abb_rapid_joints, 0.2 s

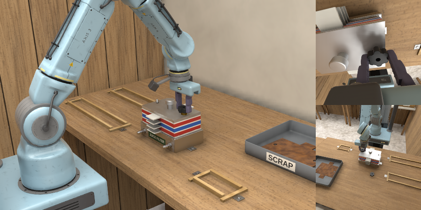R joints 9 28 12 113 -22 46 -6, 520 2 137, 0 0 -100, 5 -100 0, 35. Torso joints 522. Base. Camera -273 -1059 634, 52 78 -35, 82 -57 -5
MoveAbsJ [9.1,28.3,12.4,112.7,-21.6,46.3,-5.9], vmax, fine, tool0;
g_MoveTo 35.0;
Set_torso [522.3];
Set_base [0.0,0.0,0.0];

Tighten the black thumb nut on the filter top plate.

MoveAbsJ [5.2,28.5,6.8,111.5,-17.0,46.4,18.5], vmax, fine, tool0;
g_MoveTo 0.0;
